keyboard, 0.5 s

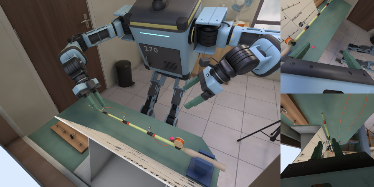R -208 446 496, 51 71 -49, 49 23 84, 32. L 166 373 455, -66 74 13, 20 1 98, 110. Base. Camera 562, -3 61 79, 100 5 0

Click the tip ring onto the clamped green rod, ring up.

R> a13 r17 w3 k3 q11 j16
